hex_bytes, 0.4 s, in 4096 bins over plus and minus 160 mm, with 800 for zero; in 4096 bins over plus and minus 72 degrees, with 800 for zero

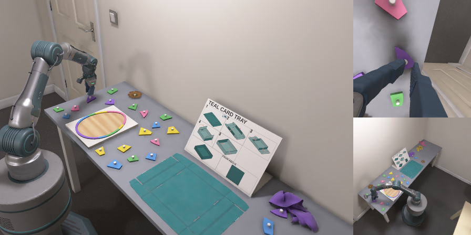R -524 956 1621, -19 95 25, -56 -31 77, 17. Base. Camera 1768, 3 57 82, 100 -5 0

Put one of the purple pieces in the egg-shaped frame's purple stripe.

7F678C9558017FC80DCE5800800800
